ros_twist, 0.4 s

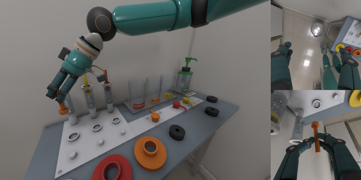R 506 -74 169, 32 54 -78, -84 54 3, 3, tips 0 -10 145, 12 11 147, -12 9 146. L 490 290 369, 0 0 -100, 0 -100 0, 126, tips 0 75 145, 12 -74 147, -12 -74 147. Base. Head -45 24. Camera 173 -65 293, 65 -64 -41, -70 -71 0

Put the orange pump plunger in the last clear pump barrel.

right_twist: {linear: {x: 0.095, y: -0.026, z: 0.173}, angular: {x: -0.07, y: 0.09, z: 0.06}}
right_gripper: {position: 0.000}
right_thumb: {thumb_x: 0.000, thumb_y: 0.000, thumb_z: 0.000}
right_index: {index_x: 0.000, index_y: 0.000, index_z: 0.000}
right_middle: {middle_x: 0.000, middle_y: 0.000, middle_z: 0.000}
left_twist: {linear: {x: 0.000, y: 0.000, z: 0.000}, angular: {x: 0.00, y: 0.00, z: 0.00}}
left_gripper: {position: 0.126}
left_thumb: {thumb_x: 0.000, thumb_y: 0.000, thumb_z: 0.000}
left_index: {index_x: 0.000, index_y: 0.000, index_z: 0.000}
left_middle: {middle_x: 0.000, middle_y: 0.000, middle_z: 0.000}
cmd_vel: {linear: {x: 0.000, y: 0.000}, angular: {z: 0.000}}
head: {pan: 0.00, tilt: 0.00}
